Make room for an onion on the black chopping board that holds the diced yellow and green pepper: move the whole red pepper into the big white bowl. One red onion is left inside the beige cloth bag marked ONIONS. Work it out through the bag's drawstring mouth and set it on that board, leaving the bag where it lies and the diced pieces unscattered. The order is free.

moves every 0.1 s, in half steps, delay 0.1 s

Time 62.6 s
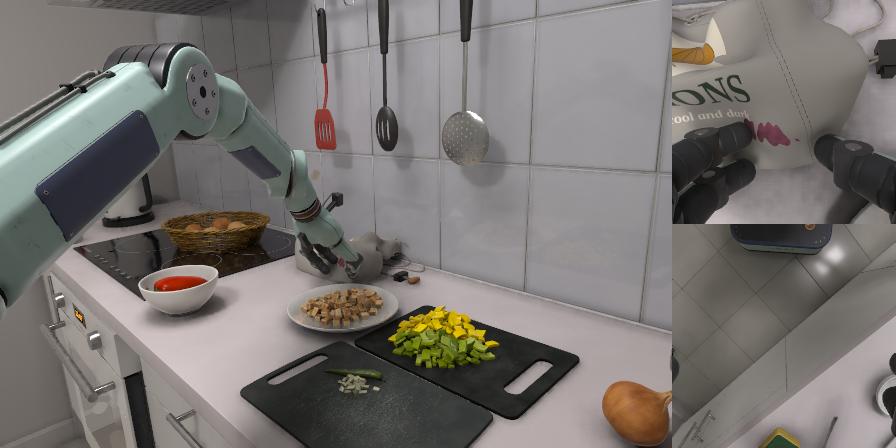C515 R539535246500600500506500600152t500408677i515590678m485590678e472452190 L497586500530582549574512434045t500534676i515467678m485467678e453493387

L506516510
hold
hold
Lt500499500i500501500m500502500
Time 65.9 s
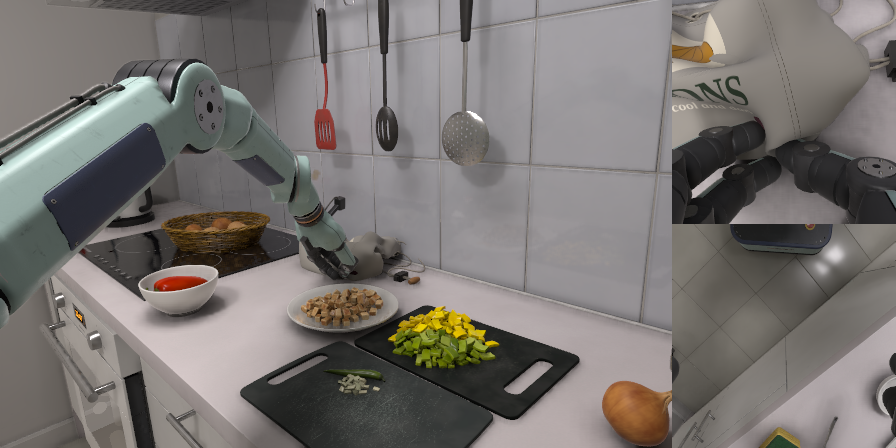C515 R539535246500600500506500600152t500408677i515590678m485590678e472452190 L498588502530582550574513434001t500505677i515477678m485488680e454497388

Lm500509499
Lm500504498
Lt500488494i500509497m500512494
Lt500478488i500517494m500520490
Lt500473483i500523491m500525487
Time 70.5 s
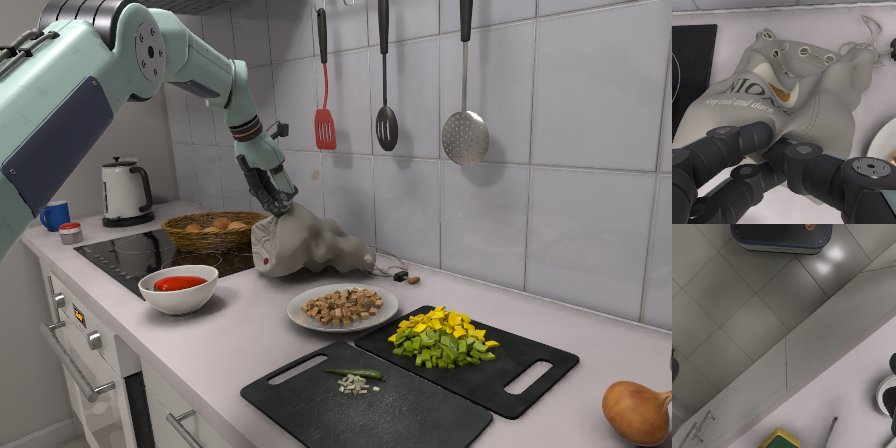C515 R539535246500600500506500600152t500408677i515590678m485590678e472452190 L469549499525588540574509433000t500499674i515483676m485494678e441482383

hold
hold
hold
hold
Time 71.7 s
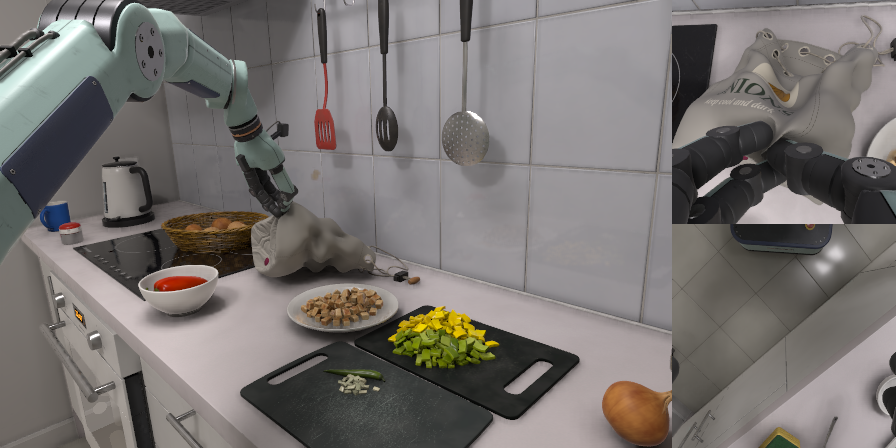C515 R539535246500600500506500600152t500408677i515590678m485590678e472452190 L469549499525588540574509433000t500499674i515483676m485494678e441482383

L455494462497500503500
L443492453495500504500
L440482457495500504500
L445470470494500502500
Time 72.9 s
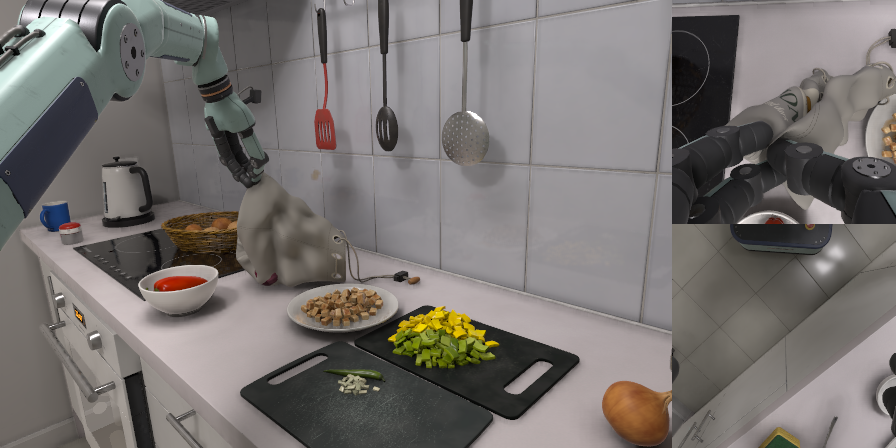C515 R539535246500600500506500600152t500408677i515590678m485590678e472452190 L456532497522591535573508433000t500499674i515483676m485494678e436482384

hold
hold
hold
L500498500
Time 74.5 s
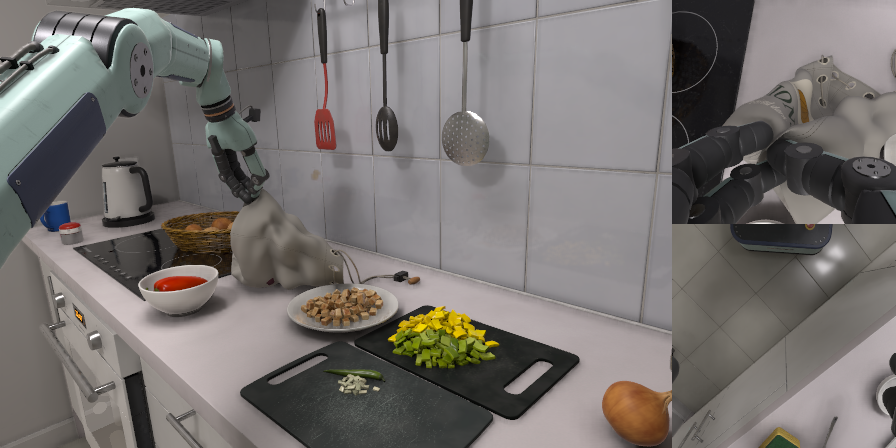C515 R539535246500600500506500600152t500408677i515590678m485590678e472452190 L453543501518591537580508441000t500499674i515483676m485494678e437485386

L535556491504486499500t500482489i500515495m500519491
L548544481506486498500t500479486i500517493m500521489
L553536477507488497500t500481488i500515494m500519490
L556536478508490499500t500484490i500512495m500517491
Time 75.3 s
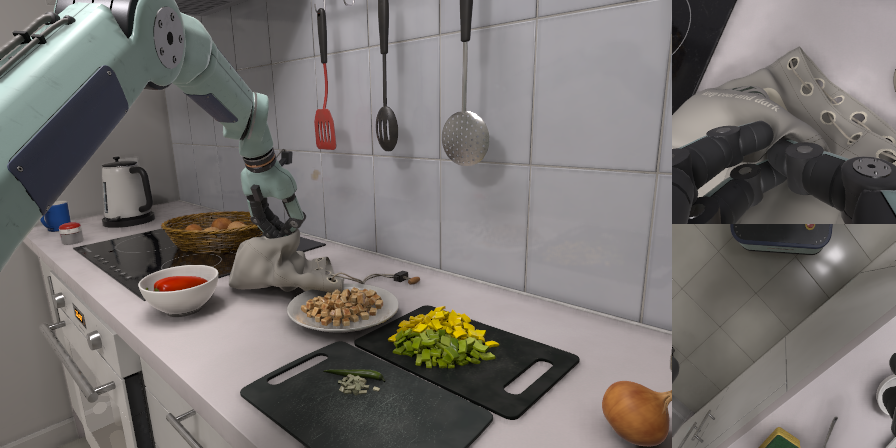C515 R539535246500600500506500600152t500408677i515590678m485590678e472452190 L470564496513588546589510456000t500499674i515483677m485493678e448479379

L538546494508496499500m500511495
L532538494
L522528496504498499500
L508516499
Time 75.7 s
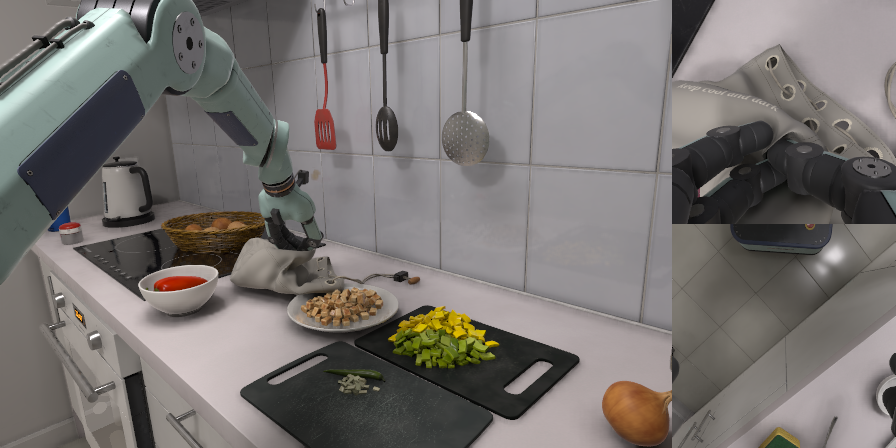C515 R539535246500600500506500600152t500408677i515590678m485590678e472452190 L478574495512585551591511459000t500499674i515483677m485493678e453481379

hold
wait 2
L500498500
hold
L500498500
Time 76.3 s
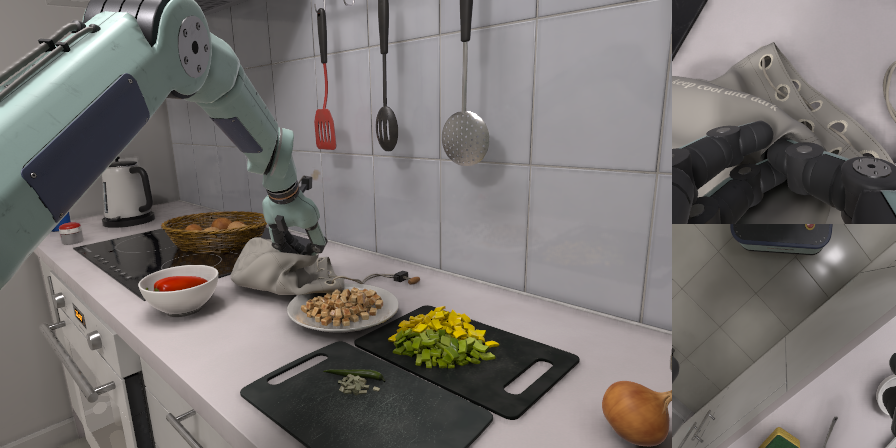C515 R539535246500600500506500600152t500408677i515590678m485590678e472452190 L479576495513585551591511460000t500499674i515483677m485493678e454481379

hold
L500498500
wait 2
Lt500496497i500503498m500507496
Lt500513501i500494500m500492499
Lt500533502i500483501m500475500
Lt500538503i500480502m500478501
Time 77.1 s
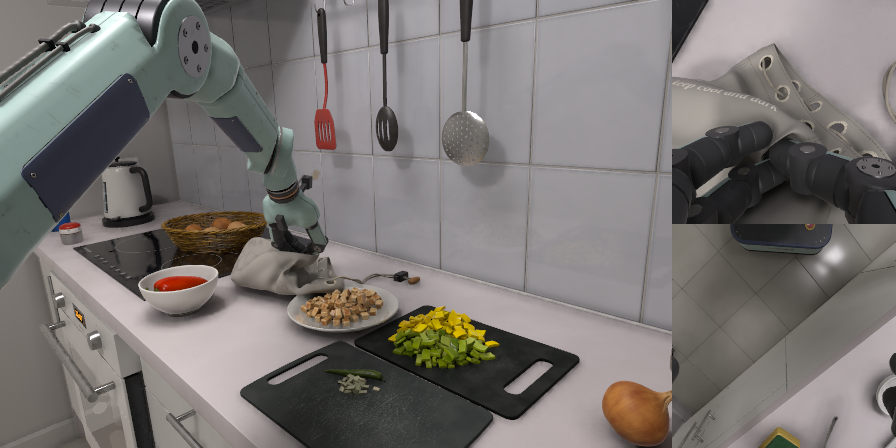C515 R539535246500600500506500600152t500408677i515590678m485590678e472452190 L479576495513585551591511460000t500504674i515481676m485491677e454481379

Lt500535501m500472500
Lt500524499m500481500
Lt500516499m500490500
Li500498500m500498500
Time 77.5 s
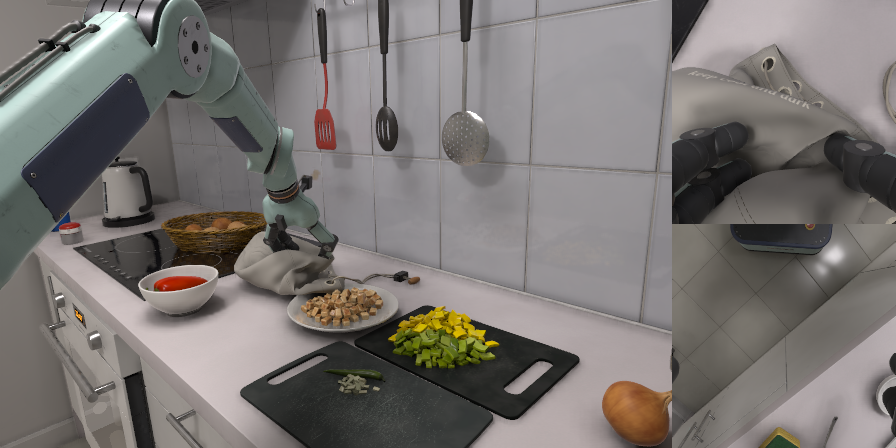C515 R539535246500600500506500600152t500408677i515590678m485590678e472452190 L479576495513585551591511460060t500544676i515464678m485461678e454481379

Lt500496500i500504500m500505500
Lt500481498i500511498m500512498
Lt500470495i500519496m500520496
Lt500471493i500520494m500520495
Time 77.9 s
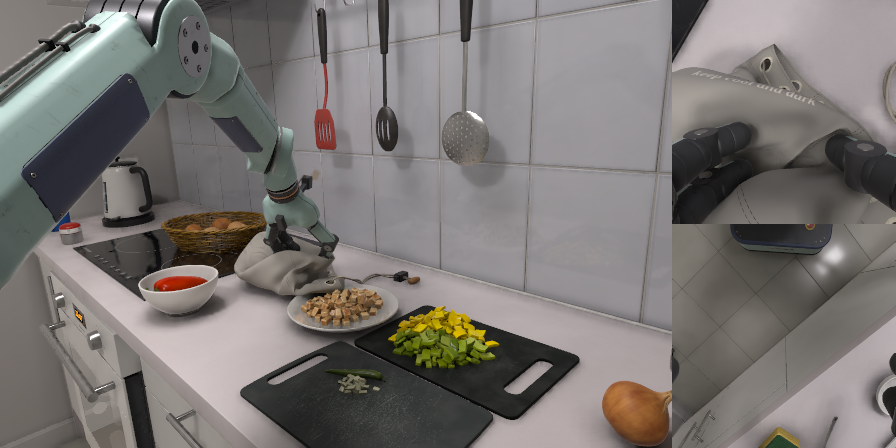C515 R539535246500600500506500600152t500408677i515590678m485590678e472452190 L479576495513585551591511460047t500538675i515469677m485467677e454481379

L496492495t500483496i500514497m500515497
L490480491t500495501i500507500m500507500
L481466484t500504504i500500503m500500502
L472456479498502501500t500506504m500498503
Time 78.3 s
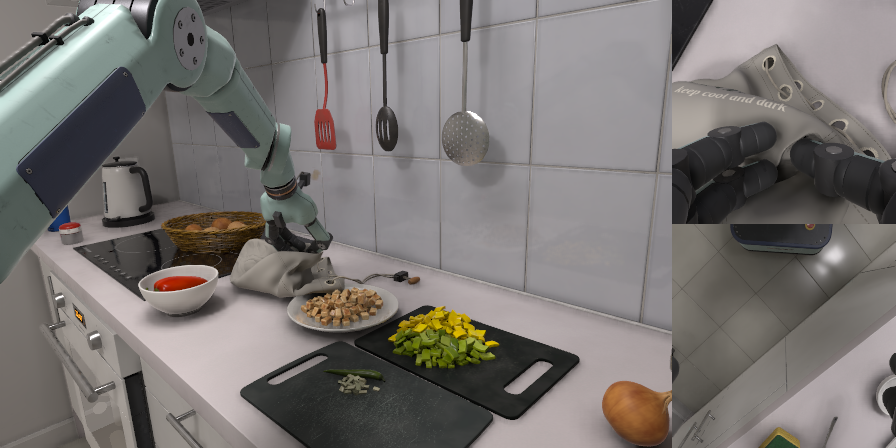C515 R539535246500600500506500600152t500408677i515590678m485590678e472452190 L478573494513585552591511460010t500517671i515485674m485484674e454479378

L462452480498508501500t500505503
L450460487497516503500i500499502
L439474498495524504500t500507502i500489502m500491502
L433490509493530505500t500510502i500486502m500488502e435506521
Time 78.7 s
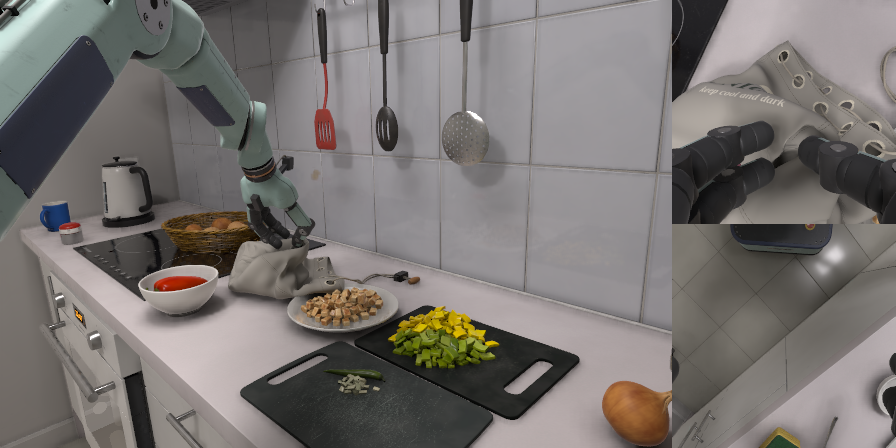C515 R539535246500600500506500600152t500408677i515590678m485590678e472452190 L469564490515586549587512452018t500522675i515483677m485482677e447472374

L429500517493534503500t500512501i500485501m500486501e436520529
L428502519493536503500t500512501i500487500m500487500e442530533
L432502518493538505500t500509500i500490500m500490500
L432504518493538505500i500494500m500494500
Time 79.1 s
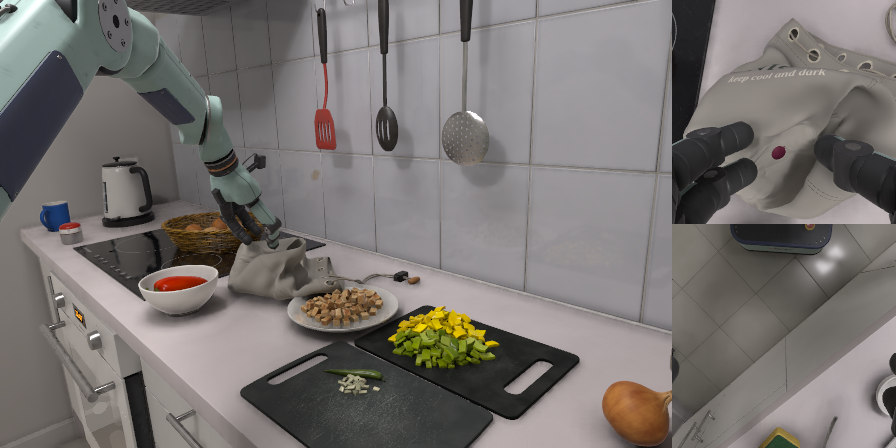C515 R539535246500600500506500600152t500408677i515590678m485590678e472452190 L455564493524588540572511432047t500536677i515466678m485466678e434475379

L434504517495534504500
L439504515495530504500
L451502513495526504500
L467502509496518501500
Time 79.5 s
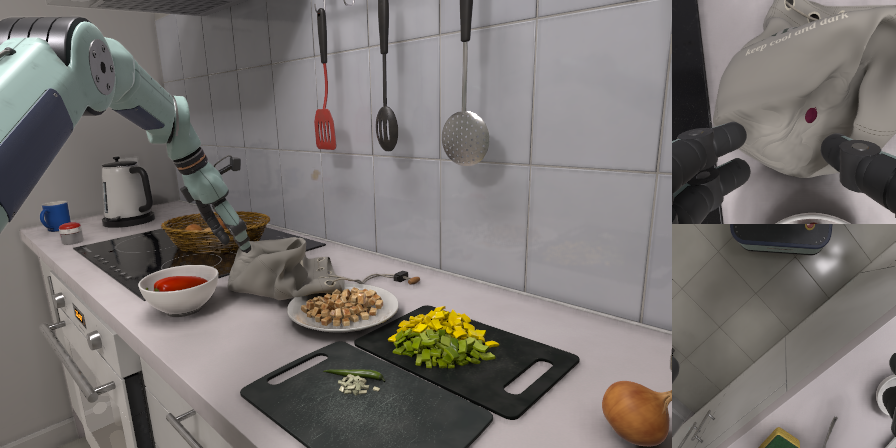C515 R539535246500600500506500600152t500408677i515590678m485590678e472452190 L441565496529591530553510416055t500540676i515462678m485462678e425485387

L481502505498510501500
L492500501
L497498499
hold
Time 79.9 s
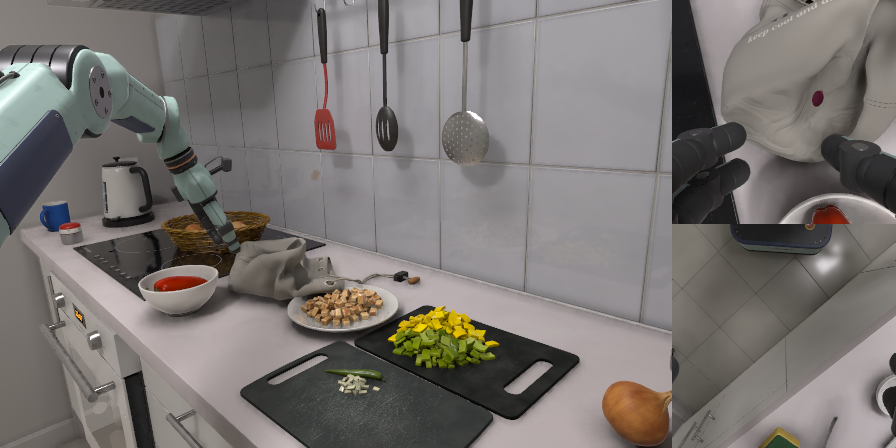C515 R539535246500600500506500600152t500408677i515590678m485590678e472452190 L438565497531591527548509413055t500540676i515462678m485462678e422491390

hold
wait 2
L501500502
hold
L500502500
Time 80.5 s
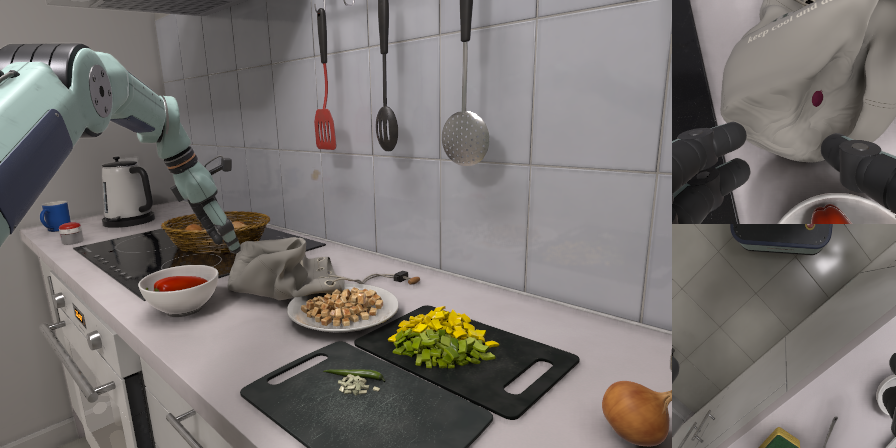C515 R539535246500600500506500600152t500408677i515590678m485590678e472452190 L438565497531591527548510413055t500540676i515462678m485462678e422491390

hold
hold
L501500502500496500500t500499500i500502500m500502500
L501502504500488500500t500498500m500501500
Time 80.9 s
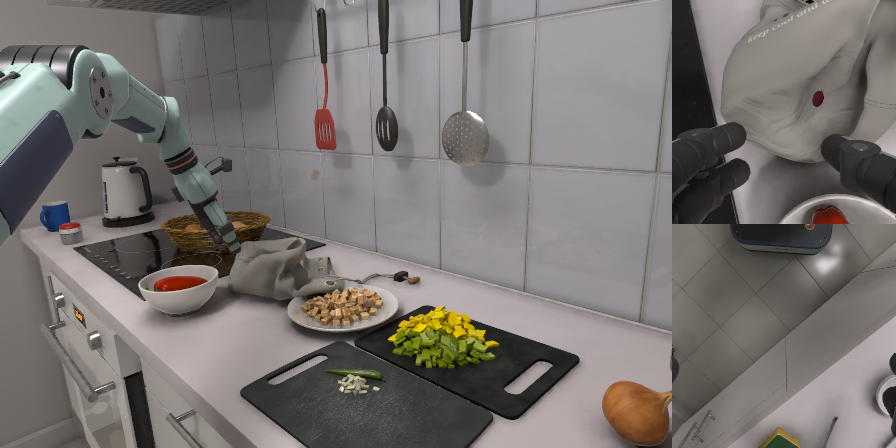C515 R539535246500600500506500600152t500408677i515590678m485590678e472452190 L438565497531591527548510413055t500540676i515462678m485462678e422491390

L502504506500480500500t500493499i500506499m500506499
L501504508500472500500t500498500i500501500m500501500
L501506508498468501500t500495499i500504499m500505499
L502506510498464501500t500502500i500498500m500499500
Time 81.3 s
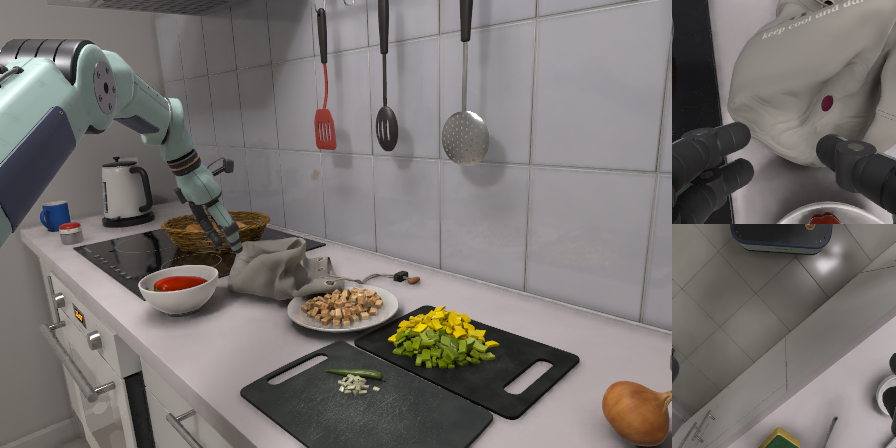C515 R539535246500600500506500600152t500408677i515590678m485590678e472452190 L438566498527591530559509420047t500535676i515466678m485466678e424489389

L503506512498462501500
L503506512498462501500t500502501m500498501
L503506512498464501500t500501501
L503508512498464501500
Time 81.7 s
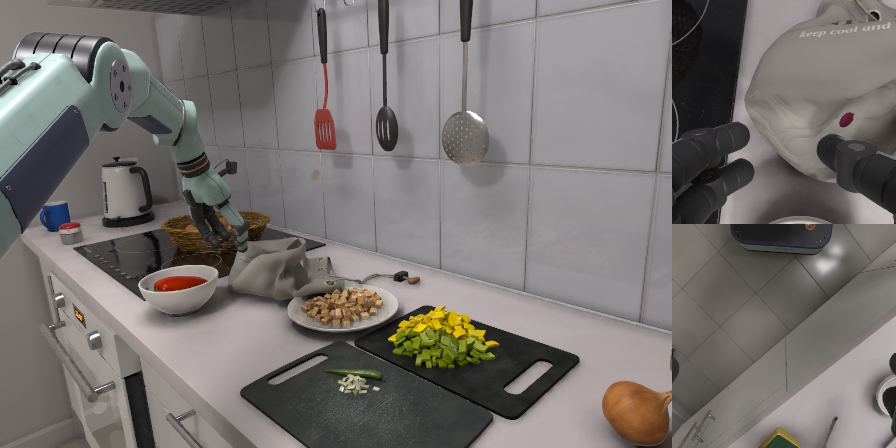C515 R539535246500600500506500600152t500408677i515590678m485590678e472452190 L438567501518592535579508439049t500537676i515465678m485465678e429489389

L502508510498462501500
L500508511498462501500
L503506512498464501500
L503506512500464500500
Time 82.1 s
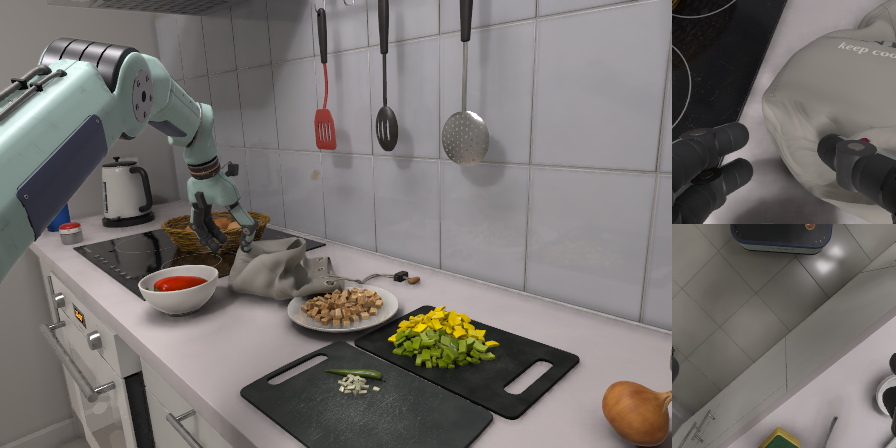C515 R539535246500600500506500600152t500408677i515590678m485590678e472452190 L438569503508593536592507462050t500537677i515464678m485464678e435492390

L503508512499462503500
L501510513498464501500
L503518512498470501500
L499526509500476500500
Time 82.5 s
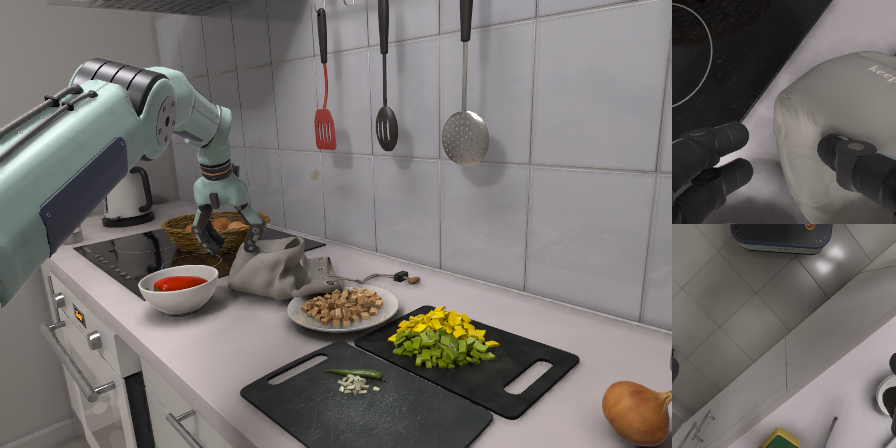C515 R539535246500600500506500600152t500408677i515590678m485590678e472452190 L438571506498593536599507488050t500537677i515464678m485464678e440498392

L501538504500486500500
L501548502500494500500
L498554501
L498552501
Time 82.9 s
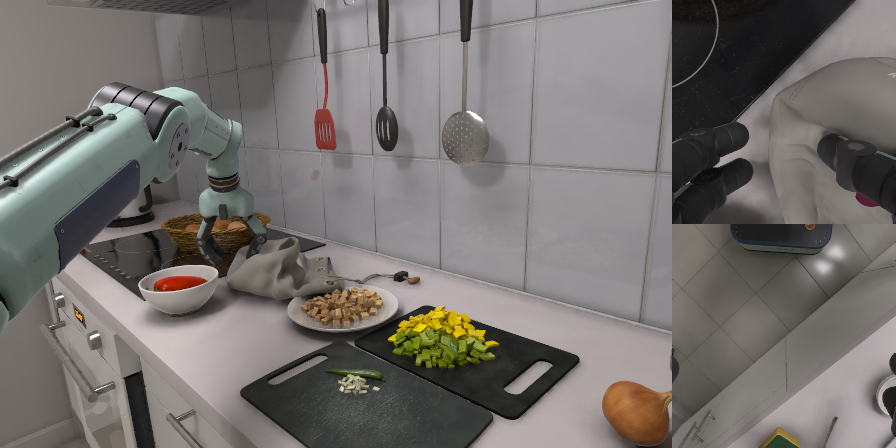C515 R539535246500600500506500600152t500408677i515590678m485590678e472452190 L438579507493593535600507500050t500537677i515464678m485464678e442504395

L500544500
L502534499t500498500i500501501m500502500
L504520499t500495500i500504501m500505500
L504508499t500495500m500505500
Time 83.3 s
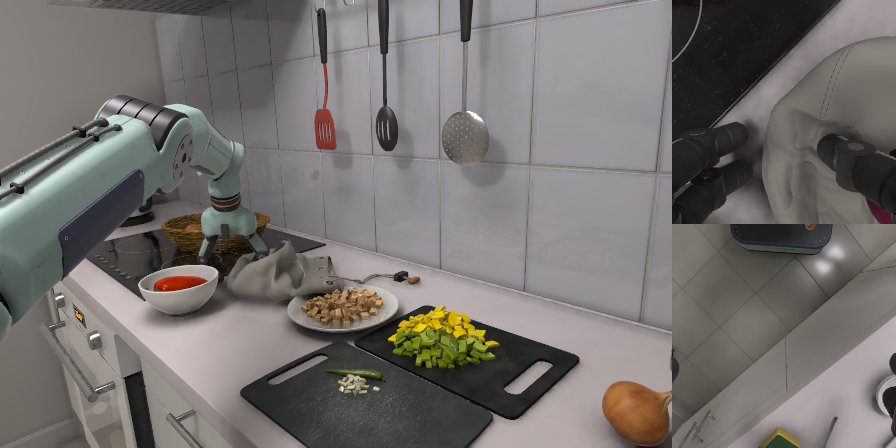C515 R539535246500600500506500600152t500408677i515590678m485590678e472452190 L438588507494593535600507500049t500536677i515464678m485465678e442508395

L504504499t500495500i500506500m500506500
L504504500t500495500i500506500m500506500
L506502500t500495500i500506500
L506502500t500495500i500506500m500506500
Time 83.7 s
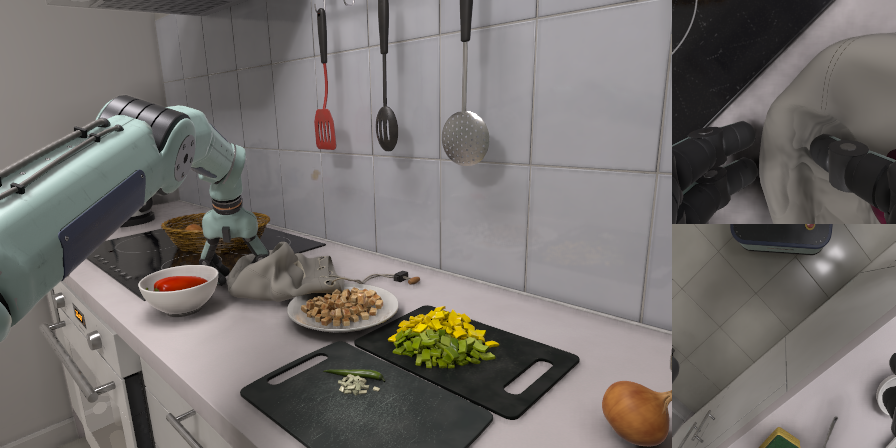C515 R539535246500600500506500600152t500408677i515590678m485590678e472452190 L439589507493593535600507500039t500530677i515470678m485468678e443508395

L506502500500500500500t500495500i500506500m500506500
Lt500495500i500506500m500506500
L506502500t500495500i500506500m500506500
Lt500495500i500506500m500506500
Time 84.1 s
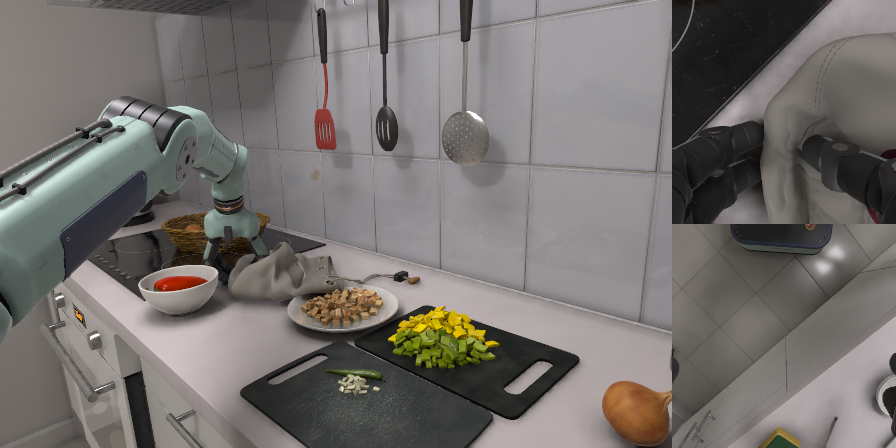C515 R539535246500600500506500600152t500408677i515590678m485590678e472452190 L439588507493593535600508500027t500525677i515477679m485473679e443508395

L507502502t500495500i500506500m500507500
Lt500495500i500506499m500507499
L506502500t500495500i500507499m500507499
Lt500495500i500506500m500507500
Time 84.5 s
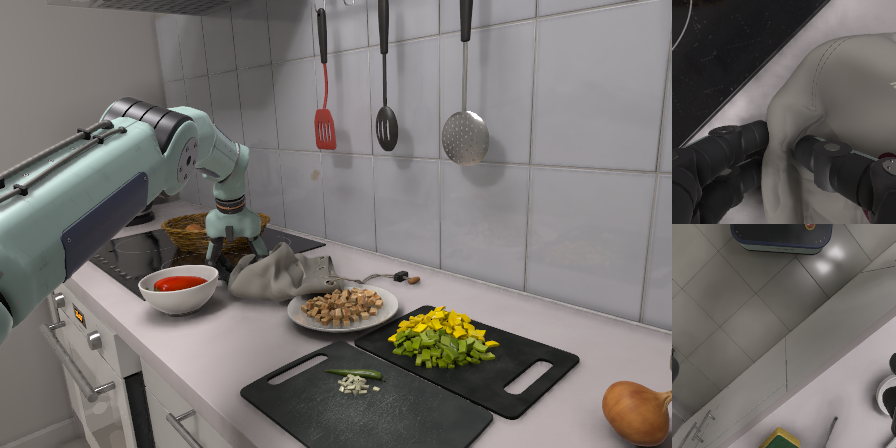C515 R539535246500600500506500600152t500408677i515590678m485590678e472452190 L440588507493593535600508500015t500519677i515483679m485479679e444508395

L506502500t500495500i500505500m500506500
Lt500494500i500505500m500506500
L504502500t500494500i500506500m500507500
L504502500t500494500i500506500
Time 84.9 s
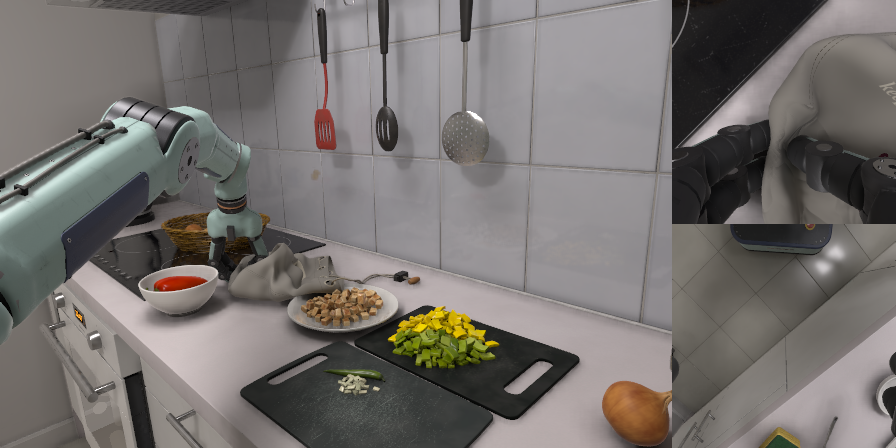C515 R539535246500600500506500600152t500408677i515590678m485590678e472452190 L441588507493593535600508500004t500513677i515489678m485484679e444508395

Lt500494499i500506499m500507499
Lt500494499i500506499m500508499
Lt500498499m500508499
Li500504498m500507499
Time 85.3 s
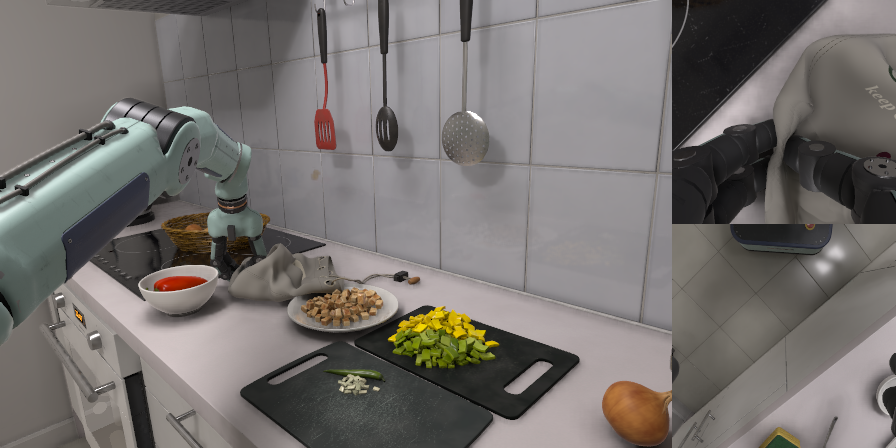C515 R539535246500600500506500600152t500408677i515590678m485590678e472452190 L441588507493593535600508500000t500509678i515492680m485488679e444508395

Lm500508499
Lt500490496i500509496m500507497
Lt500479490i500517492m500515493
Lt500470483i500525487m500522488
Lt500469482i500527486m500523487
hold
L502502499
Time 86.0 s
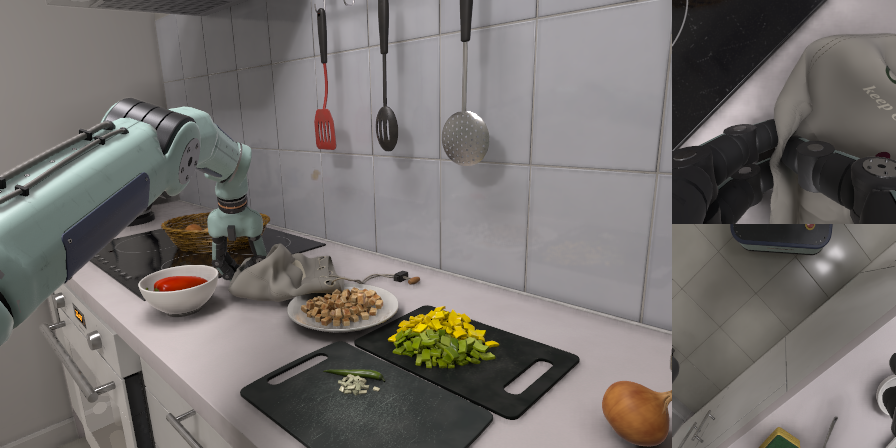C515 R539535246500600500506500600152t500408677i515590678m485590678e472452190 L441588507493593535600508500000t500508677i515492679m485493678e444508395

L498490501502498499500
L493474505502496499500
L488456509504496500500t500471483i500526487m500521489
L483448511506496500500t500476487i500522490m500517491
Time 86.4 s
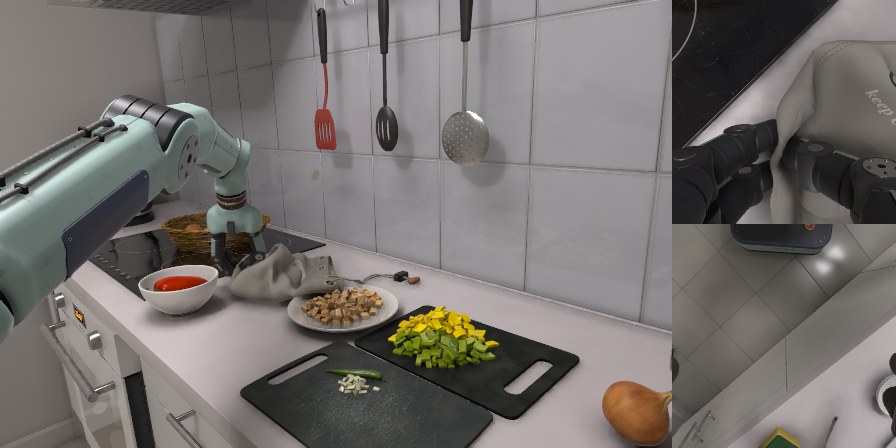C515 R539535246500600500506500600152t500408677i515590678m485590678e472452190 L440585508493593536600507502000t500508677i515492679m485493678e444507395

L483442511506494500500t500481491i500518493m500513494
L482442509506492500500t500485493i500515494m500510495
L483442505504490500500
L480440499504490499500
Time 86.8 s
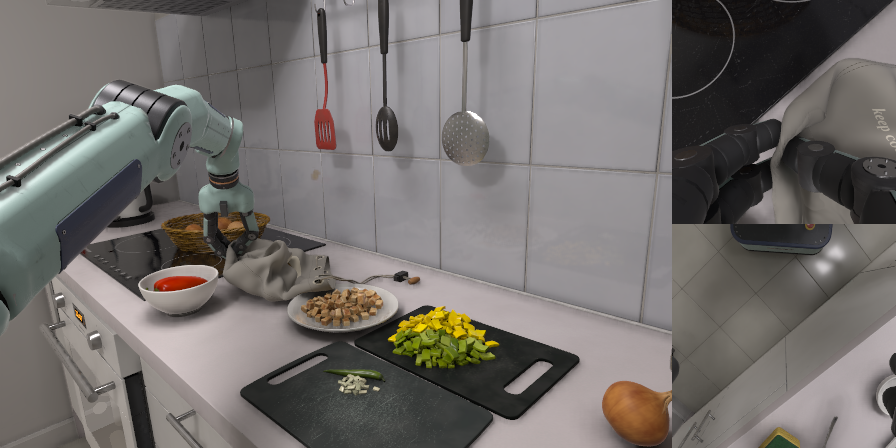C515 R539535246500600500506500600152t500408677i515590678m485590678e472452190 L437573510491591540600507507000t500508677i515492680m485493678e442503394

L479434495503488497500
L479432491502484495500
L478430487502482495500
L479432485502482495500t500482491i500517492m500512494
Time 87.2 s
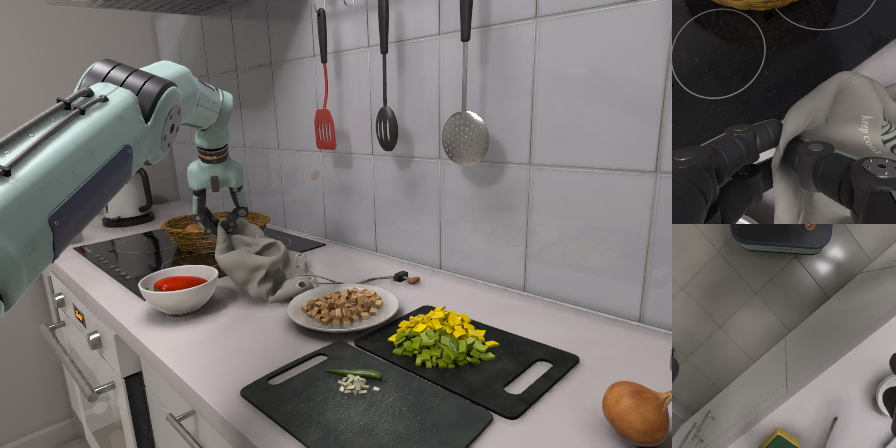C515 R539535246500600500506500600152t500408677i515590678m485590678e472452190 L432559509489591541598504517000t500508677i515492680m485493678e441498392

L481432484502482495500t500479489i500519491m500515493
L485432482502482495500t500476487i500521489m500517491
L486434482502482495500t500474485i500523488m500519490
L490436480502482495500t500471483i500526487m500521489
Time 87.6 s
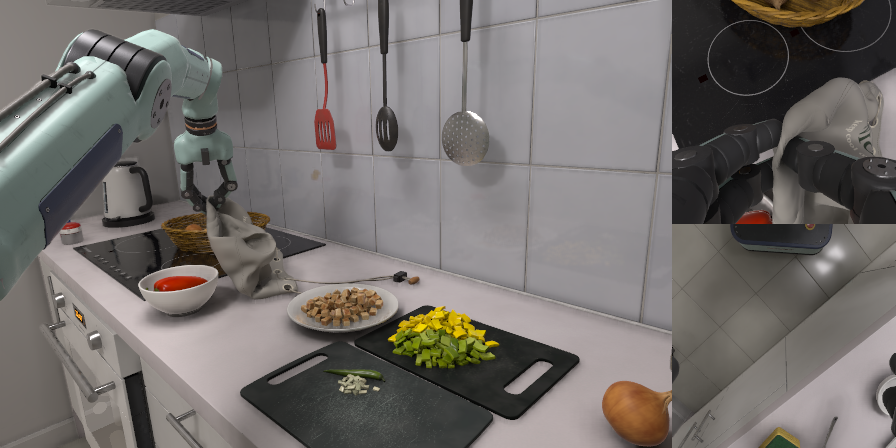C515 R539535246500600500506500600152t500408677i515590678m485590678e472452190 L428545506487590541595500530000t500508677i515492679m485493678e440491389

L492438480502484495500t500470482i500527486m500522488
L494440479502484495500
L496448480500486496500
L498458484501490497500
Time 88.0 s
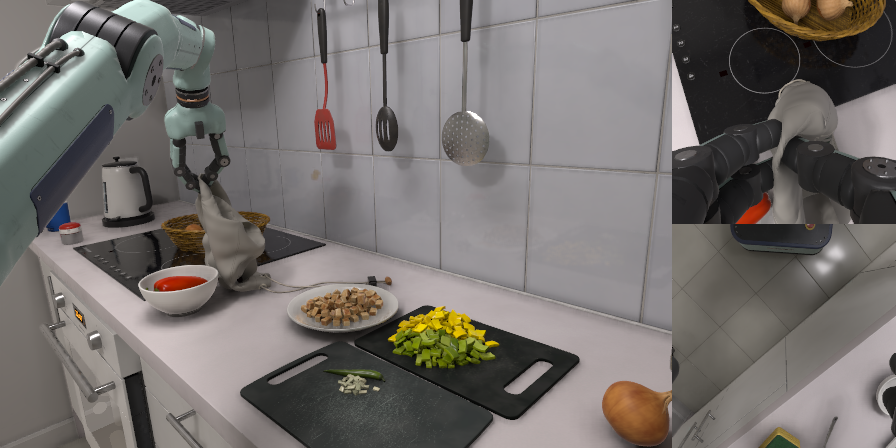C515 R539535246500600500506500600152t500408677i515590678m485590678e472452190 L427532501486590541591495541000t500508677i515493679m485493678e440484385

L499478492502494499500
L499492496
hold
hold
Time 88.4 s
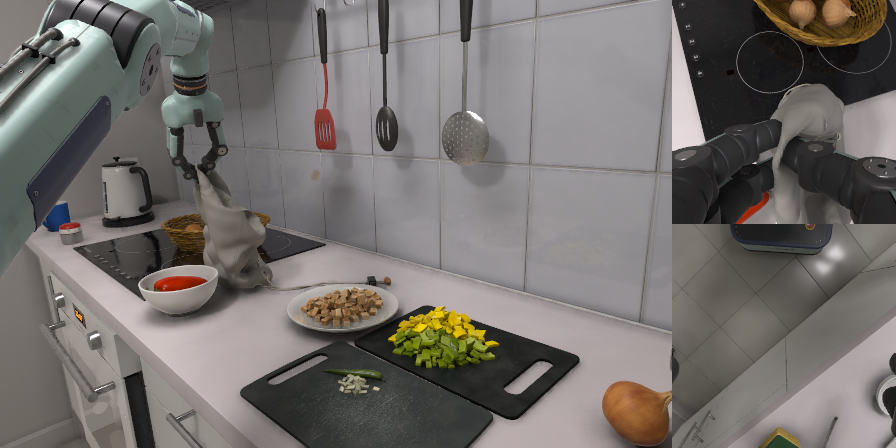C515 R539535246500600500506500600152t500408677i515590678m485590678e472452190 L427528500485590542589494545000t500508677i515493679m485493678e440482384

hold
hold
hold
hold
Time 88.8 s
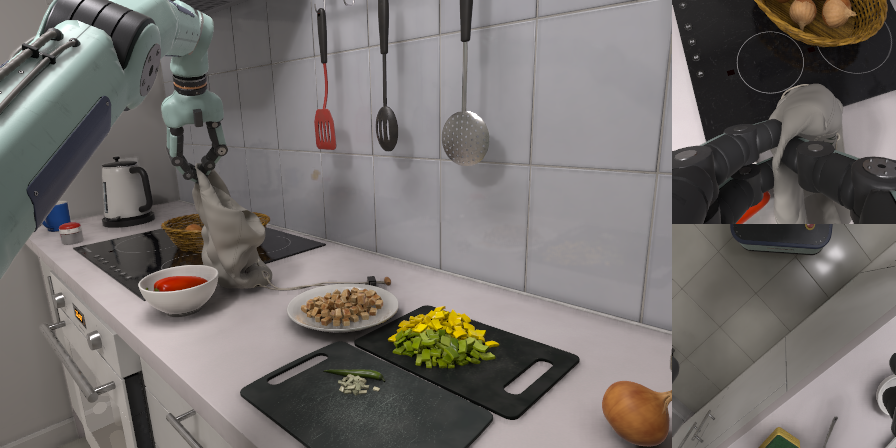C515 R539535246500600500506500600152t500408677i515590678m485590678e472452190 L427528500485590541589494545000t500508677i515493679m485493678e440482384

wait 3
L502484499503500497500
L506468498505498496500
L506454498507498495500
L507450497509498494500
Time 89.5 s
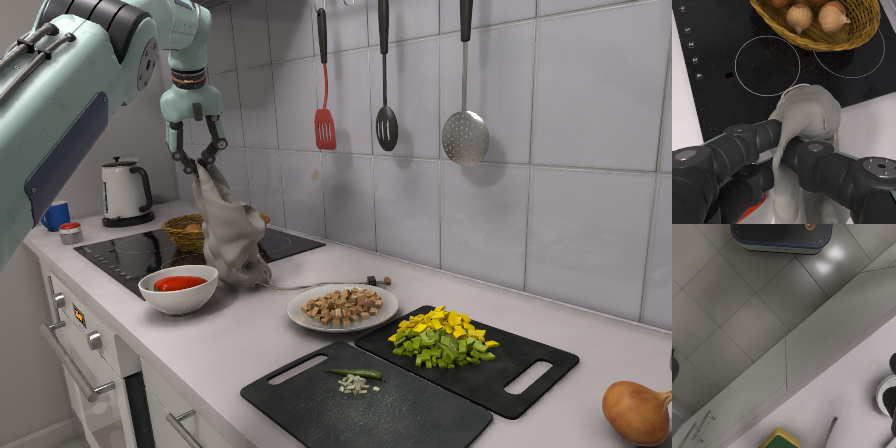C515 R539535246500600500506500600152t500408677i515590678m485590678e472452190 L427524500486589543589491545000t500508677i515493679m485493678e440481383

L507448497510498494500
L510448498510498494500
L513450501510498494500
L522454506512498491500
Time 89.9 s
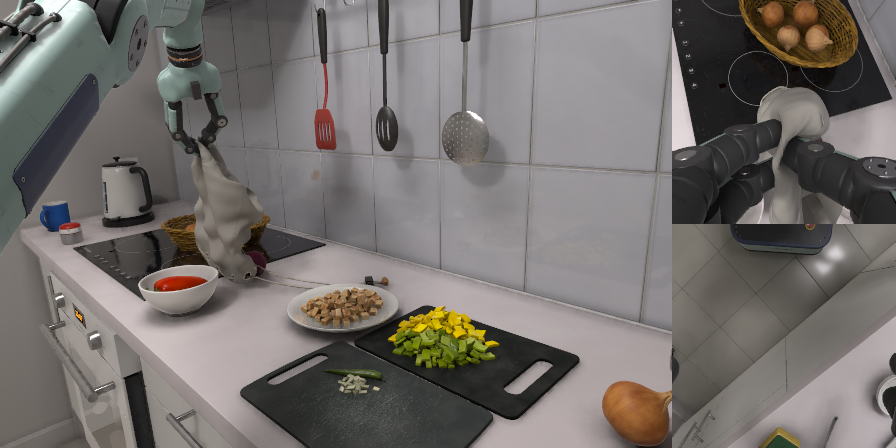C515 R539535246500600500506500600152t500408677i515590678m485590678e472452190 L429513500490586550588484546000t500508677i515493679m485493678e439476380

L536466514515498488500
L551476521516498487500
L565488530518500485500
L574500536517502483500
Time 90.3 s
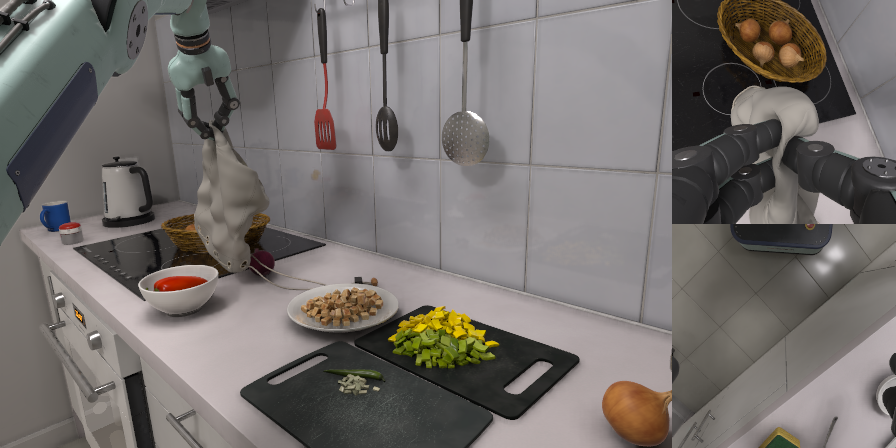C515 R539535246500600500506500600152t500408677i515590678m485590678e472452190 L438506504496581558585472545000t500508677i515493679m485493678e440474377

L577506539517502483500
L579504538517502483500
L577504537518502485500
L575506537518502485500
